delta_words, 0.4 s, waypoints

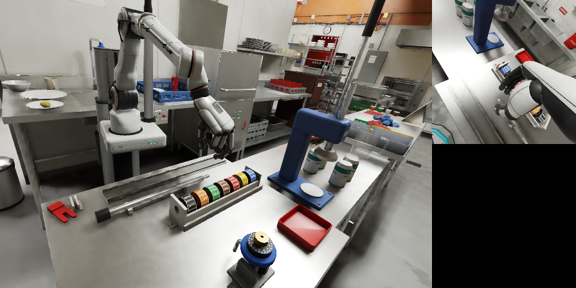R 24 322 665, -14 98 15, 91 18 -37, 41, tips 22 34 177, 33 97 178, 9 96 178, -14 57 94, -30 55 84. Camera 448, 5 41 91, 99 -13 0

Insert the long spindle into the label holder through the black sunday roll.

R left 81 down 29 near 101 tipnear 11 cw 13 tipright 21 close 10t500506500i500496500m500497499r499500500l500500500
